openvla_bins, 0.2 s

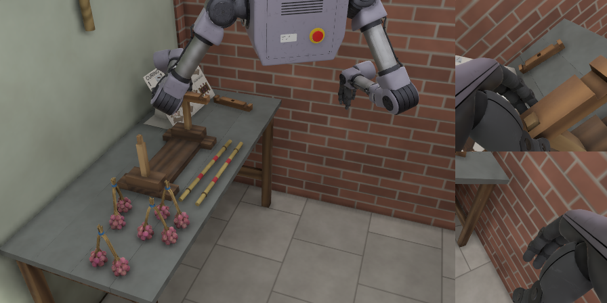R 511 -207 1911, 3 83 56, -14 -55 82, 34, tips 15 22 124, 23 71 125, 5 71 125, -13 71 122, -33 72 109. L -189 -256 1932, 5 83 55, -43 52 -74, 37, tips 15 -20 124, 23 -72 126, 5 -72 125, -13 -71 122, -33 -69 109. Base. Camera 1121, -3 -83 -56

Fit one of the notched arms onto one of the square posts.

128 128 128 128 128 128 90 128 128 128 128 128 128 128 128 128 128 128 128 128 128 128 127 107 113 128 128 128 141 128 131 128 129 123 128 128 123 128 127 122 128 127 122 128 128 128 128
